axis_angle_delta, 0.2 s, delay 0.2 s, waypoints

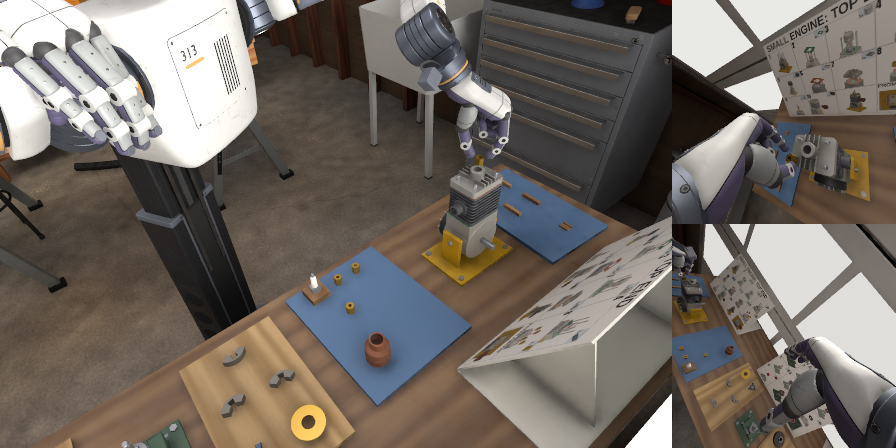R 292 -344 495, 0 0 -100, 100 0 0, 96, tips 15 -12 123, 21 106 124, 4 106 125, -13 107 122, -28 104 102. L 584 106 228, 0 -1 -100, -99 -15 0, 8, tips 15 -30 124, 16 -63 125, 6 -44 70, -10 -40 62, -22 -40 55. Base. Camera 659 -577 668, -37 65 -67, 91 41 -10

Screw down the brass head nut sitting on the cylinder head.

right position: 0.0 0.0 -0.1; rotation: 1.00 0.01 -0.08 0.1
left position: 0.0 -0.1 -0.4; rotation: 0.01 0.00 1.00 50.3; gripper: 0.7; thumb: 0.1 -0.1 0.0; index: 0.0 0.1 0.0; middle: 0.0 0.0 0.3; ring: 0.0 0.0 0.3; little: 0.0 0.0 0.2
base: 0.0 0.0 0.0
